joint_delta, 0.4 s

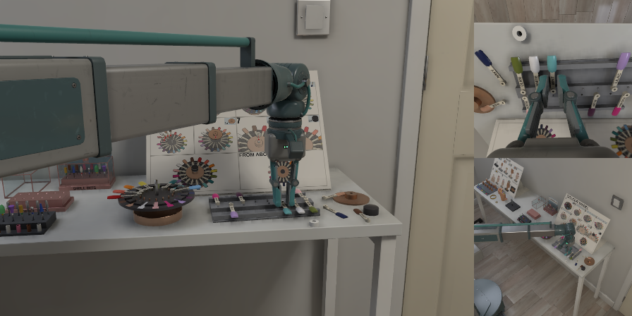R joints 40 89 161 144 0 -89 138, 638 -489 33, 0 0 -100, -4 100 0, 13. Torso joints 585. Base. Camera -156 -327 323, 96 -9 -25, -9 -100 -1

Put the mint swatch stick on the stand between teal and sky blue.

R500496500500500504500500
